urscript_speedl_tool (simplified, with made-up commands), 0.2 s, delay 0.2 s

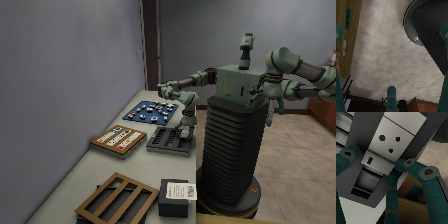R 110 601 927, -3 100 4, 97 4 -25, 40, tips 0 -58 147, 12 7 147, -11 7 148. L 425 364 728, 0 100 0, -69 0 72, 142, tips 0 82 147, 71 -41 147, -71 -41 147. Base. Camera 658, -1 43 90, 100 1 0

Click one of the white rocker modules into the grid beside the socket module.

right: speedl(in_tool([0.001, 0.009, -0.034, 0.00, 0.00, 0.00]), a=5)
right: rq_move(177)
right: set_thumb([0.000, 0.000, 0.000])
right: set_index([-0.001, 0.001, -0.007])
right: set_middle([-0.026, 0.021, 0.008])
left: speedl(in_tool([0.000, 0.000, 0.000, 0.00, 0.00, 0.00]), a=5)
left: rq_move(0)
left: set_thumb([0.000, 0.000, 0.000])
left: set_index([0.000, 0.000, 0.000])
left: set_middle([0.000, 0.000, 0.000])
set_base([0.000, 0.000, 0.00])
